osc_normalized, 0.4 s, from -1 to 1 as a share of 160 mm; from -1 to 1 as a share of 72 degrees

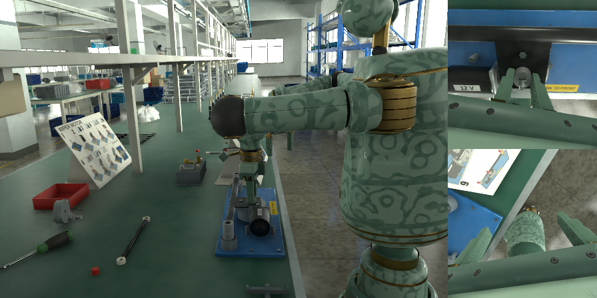R 394 -330 143, -1 1 -100, -50 -86 -1, 110. L 411 33 85, -1 1 -100, 4 -100 -1, 27. Base. Camera 134 1014 500, 34 -91 -25, -94 -34 -4

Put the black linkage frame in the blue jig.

[0.000, 0.000, 0.000, 0.000, 0.000, 0.000, -1.00, 0.001, 0.002, -0.072, 0.006, 0.001, -0.001, 1.00, 0.000, 0.000, 0.000]
